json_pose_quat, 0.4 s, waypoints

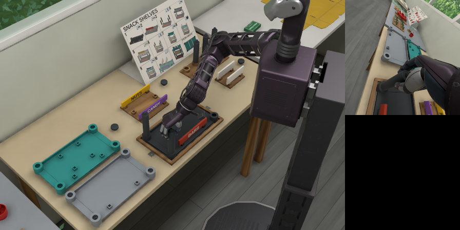R 401 60 136, 1 2 -100, 73 69 2, 20, tips 12 23 104, 20 55 105, 6 56 105, -9 36 47, -18 35 43. Base. Camera -23 1121 1405, 26 -65 -71, -93 -38 1
{"arm": {"position": [0.401, 0.060, 0.136], "rotation": [0.001, 0.396, 0.918, 0.011], "gripper": 0.020, "thumb": [0.012, 0.023, 0.104], "index": [0.020, 0.055, 0.105], "middle": [0.006, 0.056, 0.105], "ring": [-0.009, 0.036, 0.047], "little": [-0.018, 0.035, 0.043]}, "base": [0.000, 0.000, 0.000]}

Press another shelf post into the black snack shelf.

{"arm": {"position": [0.401, 0.060, 0.135], "rotation": [0.000, 0.395, 0.918, 0.014], "gripper": 0.028, "thumb": [0.012, 0.018, 0.104], "index": [0.020, 0.060, 0.105], "middle": [0.006, 0.061, 0.105], "ring": [-0.008, 0.035, 0.048]}}
